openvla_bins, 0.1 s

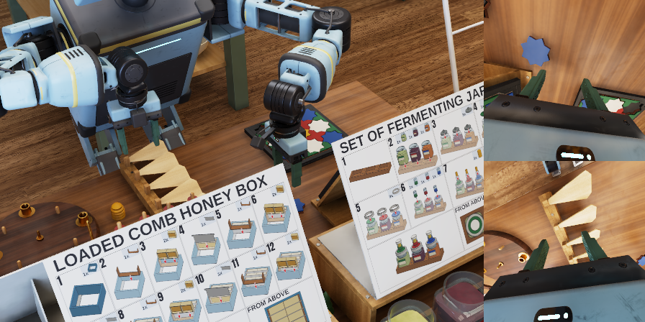R -236 -40 1702, 5 79 62, 92 -27 27, 64. L 106 26 1711, 7 78 62, -48 -52 71, 69. Base. Camera 1132, -6 -79 -62

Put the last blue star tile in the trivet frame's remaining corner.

128 128 128 128 128 128 149 130 137 117 130 141 138 161 128 128 128
